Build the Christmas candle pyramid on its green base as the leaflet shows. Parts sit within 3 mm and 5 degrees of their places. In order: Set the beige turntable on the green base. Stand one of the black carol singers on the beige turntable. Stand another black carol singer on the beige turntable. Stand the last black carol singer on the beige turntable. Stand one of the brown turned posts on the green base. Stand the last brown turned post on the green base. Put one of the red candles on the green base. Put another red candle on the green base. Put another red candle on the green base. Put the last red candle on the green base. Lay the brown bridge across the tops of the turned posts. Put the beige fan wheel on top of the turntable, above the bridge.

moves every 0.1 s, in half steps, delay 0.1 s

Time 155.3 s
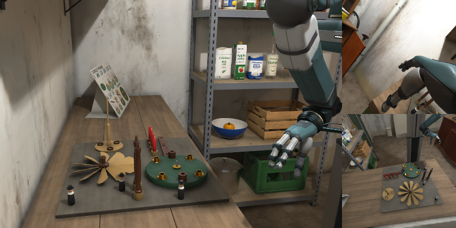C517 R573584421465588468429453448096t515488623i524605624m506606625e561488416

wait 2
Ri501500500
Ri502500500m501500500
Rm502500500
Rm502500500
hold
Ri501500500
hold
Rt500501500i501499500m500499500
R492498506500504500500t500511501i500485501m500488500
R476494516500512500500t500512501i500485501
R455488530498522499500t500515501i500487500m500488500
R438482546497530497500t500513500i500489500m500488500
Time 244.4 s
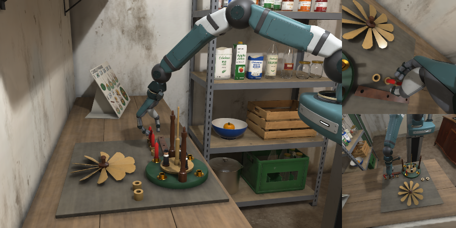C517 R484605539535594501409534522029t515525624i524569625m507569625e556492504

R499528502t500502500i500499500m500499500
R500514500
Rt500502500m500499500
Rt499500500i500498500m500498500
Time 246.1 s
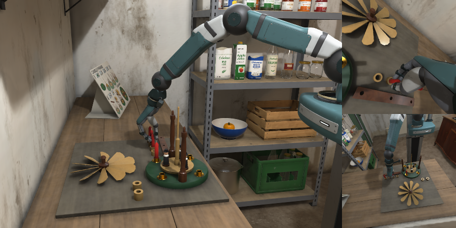C517 R484611539535594501409534522010t515534625i524559626m507559626e554496505

hold
hold
R500480500
R499462496
R491452474500496500500
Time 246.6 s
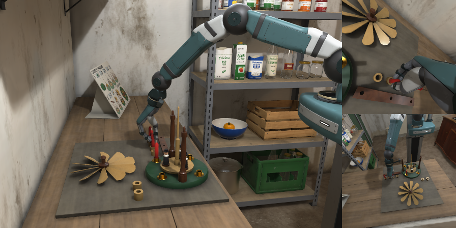C517 R484610539535594501409534522009t515535625i524559625m507559626e554495505

R485458447500490500500
R479466418500484500500
R481474396500482500500
R487478385499482502500
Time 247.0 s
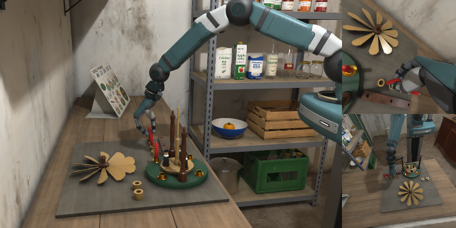C517 R481602530535594503407534516008t515535625i524559625m507558626e555489499

R493482383499484504500
R504486382499484504500
R514488383500484506500
R526490385500484506500
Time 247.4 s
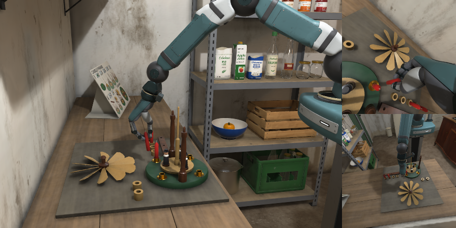C517 R480598507532594507405532505008t515535625i524559625m507558626e555481488

R537494386498486508500
R545500392498488508500
R550504404498488506500
R545510426499492504500
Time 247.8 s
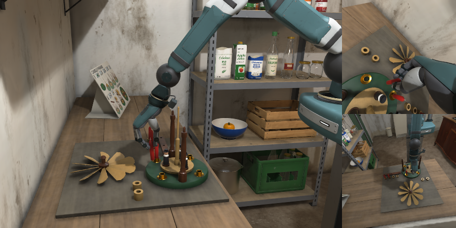C517 R487597484526596510404526495008t515535625i524559625m507558626e559472477

R535514448498494501500
R522516469
R511514485
R504508493499500498500
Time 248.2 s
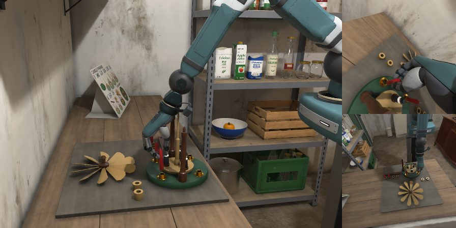C517 R494599473523597510404524490008t515535625i524559625m507558626e561469472

hold
hold
R500500500
R500500500499500502500
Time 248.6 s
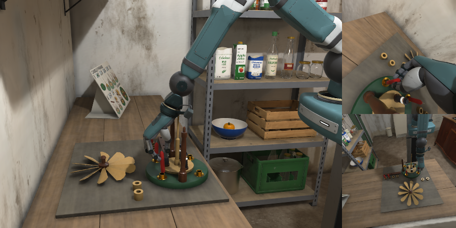C517 R495600472524597510404525490008t515535625i524559625m507558626e561470472

R502500501500500506500
R502500501502498509500
R504502499502498509500
R502502499500500508500
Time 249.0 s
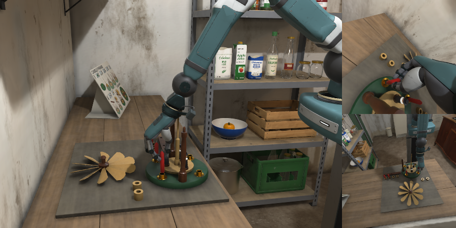C517 R495600472520597511403521489008t515535625i524559625m507558626e561469472

R500504500
R500508500
R500514500
R500514500
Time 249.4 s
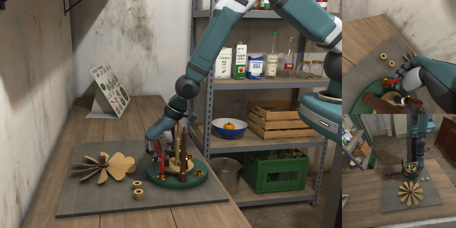C517 R495602472517598510402518489008t515535625i524559625m507558626e561470472

R500510500
hold
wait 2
Rt500507498i500498500m499496499
Rt501512496i499496499m499494497
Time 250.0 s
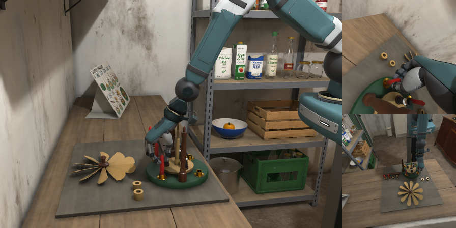C517 R495603472517598510402518489008t515535625i524559625m507558625e560471472

R501508502499500502500t501515494i499494498m499492496
R501516502t501514495
R502520501499500504500i499493498m500493497
R500518500
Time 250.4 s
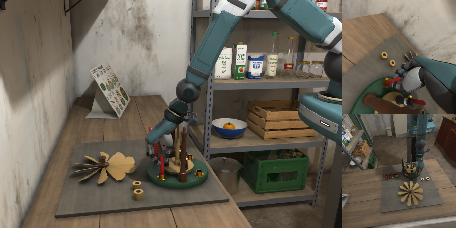C517 R495605472516598510402517490005t516538624i524559625m506556625e559472472

R502512501499500502500
Rm500494498
hold
hold
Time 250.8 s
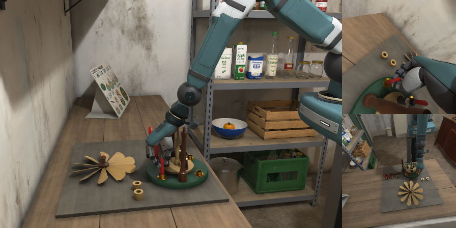C517 R495606472514598510402515490004t516538624i524558625m506556625e558473472

Rt500507498i499497499m500497499
Rt500501500i500500501m500500499
Rt500498500i500502500m500502500
Rt500496500i500504500m500505500
Rt500494500i500506499m500508501
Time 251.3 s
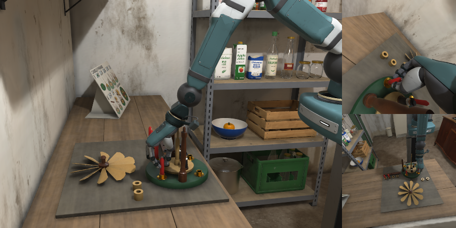C517 R495607472515598510402516490008t516535624i525560626m506557624e558473472

Rt500493500i499506500m500509501
Rt500496500i499503500m500505501
hold
R500488500t500498500i500501500m500502500
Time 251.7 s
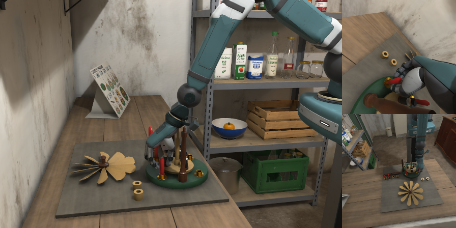C517 R495607472515598510402516490021t515529624i524566625m506565625e558473472

R500470500
R498452506500500500500t500496500i500503500m500504500
R495440517501500498500
R487444542504500495500
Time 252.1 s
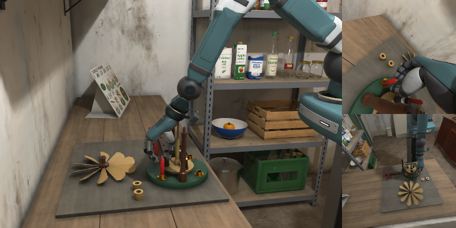C517 R495600473515598510402516490026t515527624i524567625m506568625e561470472

R477458575507500492500
R472474600509502492500
R473482611508502494500
R474488613509502497500
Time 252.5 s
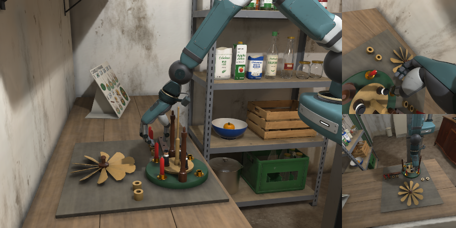C517 R491592489520597515403521492029t515525624i524568625m506569625e564467477

R476492614509502498500
R479496617510504503500
R482502616509504505500
R484506616510504507500
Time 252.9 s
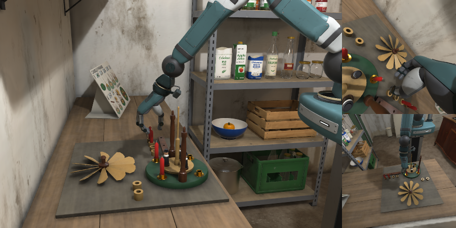C517 R486591512520596520402521495029t515525624i524568625m506569625e563470487

R484512614512504510500
R487516613513504512500
R489520614514504515500
R490526610516504515500
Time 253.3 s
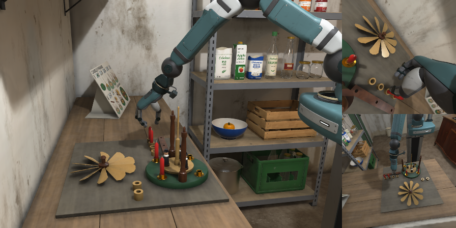C517 R482593535515595527401515500029t515525624i524568625m506569625e562476497

R494534603518504518500
R497538585518504518500
R500536563514502515500
R501530540512500510500
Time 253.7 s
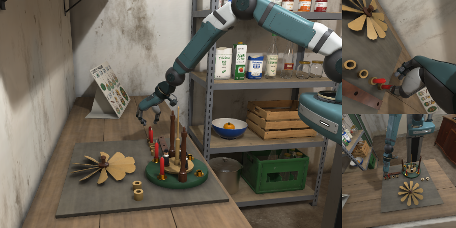C517 R481600555505593538400504504029t515525624i524569625m506569625e560485506

R500522521
R502514509503500503500
R501506502
R500500500502498501500
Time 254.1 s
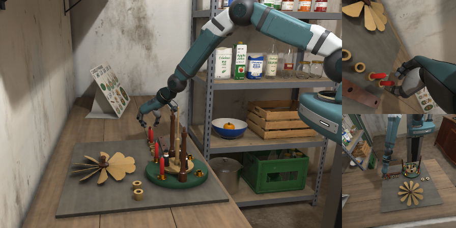C517 R480604559502591542400500504029t515525624i524569625m506569625e559489509

R500500500
R500500500500500500500
R501510502t500503500i500499500m500498500
R500528506
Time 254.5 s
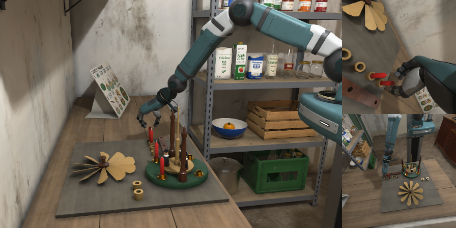C517 R480604559502591542400500503029t515525624i524568625m506569625e559490509

R502538509t500502500
R500532508t500502500i500498500
R501520504i500499500m500499500
Ri500499500m500498500
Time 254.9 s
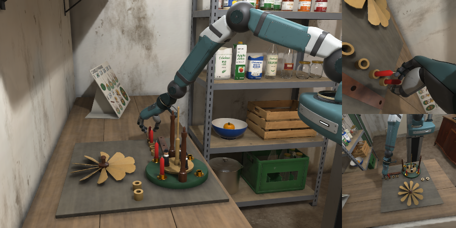C517 R480611561502591542400501504024t516528624i524567625m506567625e558494510

R500502500499500502500t500499500m500499500
Rt499499500i500499500m500499500
R500500500500500500500t499504500i500495500m500495500
Rt500504500
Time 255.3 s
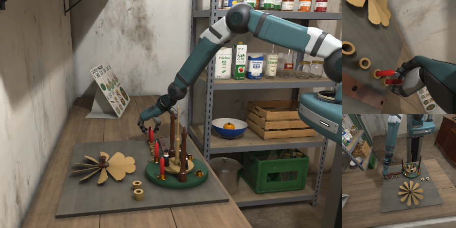C517 R481611561502591542400500504023t515528624i524566625m506566625e558495511

Rt500504500i500495500m500495500
Rt500504500i500495500m500495500
Ri500495500m500495500
Rt500504500i500495500m500495500
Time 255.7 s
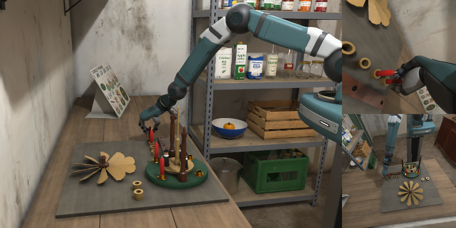C517 R481611561502591542400500504011t515533624i524560626m506559626e558495511

Rt500499500i500494500m500494500
Rt500502499i500499499m500499499
Rt500503499
R500500500
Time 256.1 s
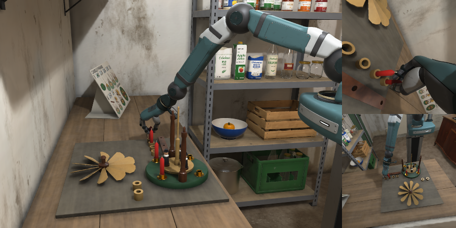C517 R480611561502591542400500504009t515532624i524556626m506556626e558495511

hold
hold
R500480500
R502458499
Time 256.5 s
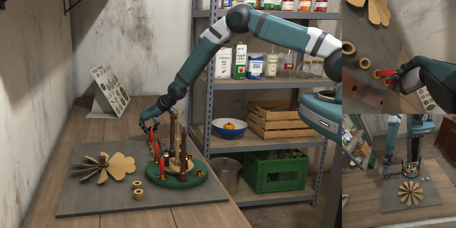C517 R481611561502591542400500504009t515534624i524558625m506558625e558495511

R515440492
R535436481
R560444466499502498500
R581460451497502497500
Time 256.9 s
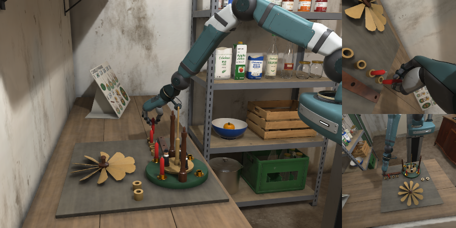C517 R485599558502591542400500504009t515534624i524558625m506558625e561485508

R589476439495500494500
R590484431
R585492425497498497500
R583496420495496496500
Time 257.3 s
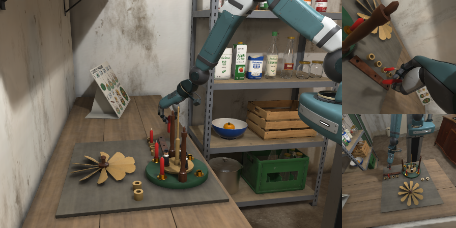C517 R503594545503591540400502504009t515534624i524558625m506558625e570471503

R576500414495494494500
R570502408495492496500
R561502403495490496500
R553504401495488496500
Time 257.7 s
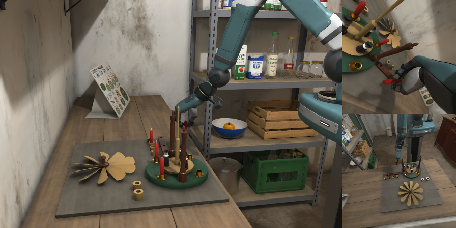C517 R518594527503592538400504499009t515534624i524558625m506558625e575462496

R544506396495486496500
R537506392494482498500
R526506387496478499500
R516508386496476499500
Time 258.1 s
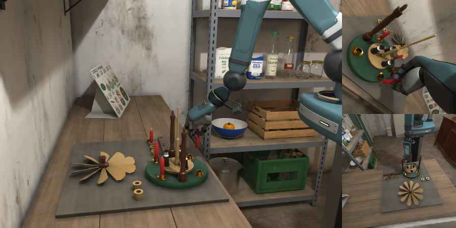C517 R527595506501593536401505488009t515534624i524558625m506558625e577458488

R502510388496476501500
R494514394497476503500
R491516414497480503500
R488516436498484506500
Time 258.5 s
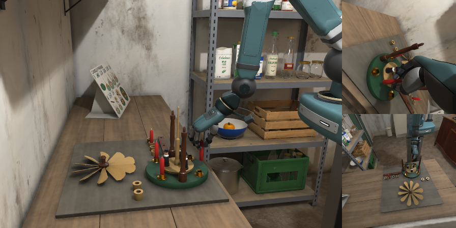C517 R528597485494594534404504471009t515534624i524558625m506558625e574458478

R489516461498490506500
R496514478500494506500
R498508491
hold
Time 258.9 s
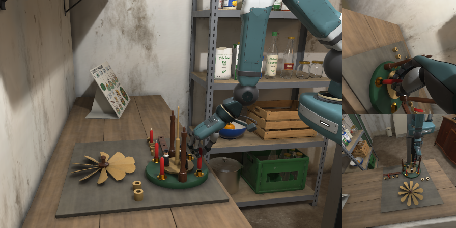C517 R526600478488594533406500465009t515534624i524558625m506558625e569461473

hold
hold
R498500499501498498500
R498502499
R498502499501496496500
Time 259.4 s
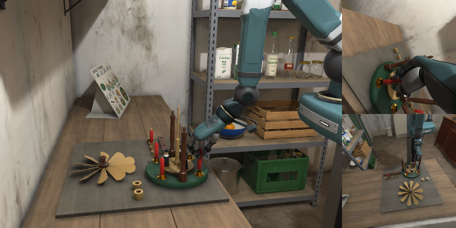C517 R526600478488594533407501464009t515534624i524558625m506558625e569462473

R501504498
R500506500501498498500
R502510501
R500512500
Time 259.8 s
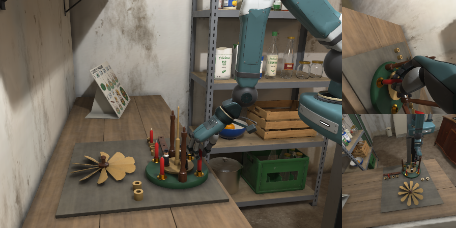C517 R526601477489593534407503463009t515534624i524558625m506558625e568462473

R500514500
R500510500
hold
hold
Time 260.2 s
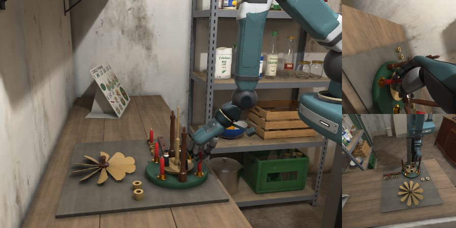C517 R526603477489593534407503463008t515534624i524558625m506557625e566464473

Rt501504499i499498500m500498499
R500502500t501508497i499496499m500496498
R500510500499500502500t502513496i499494498m500493497
R502516501499502504500t502513496i499493498
R501520502
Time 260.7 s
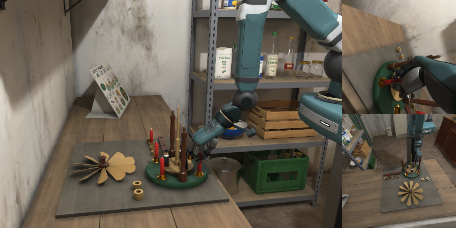C517 R526604477488593534407502463006t515536624i524557625m506556625e565465473

R499518502499502502500
R500512500
hold
R500506500500500500500
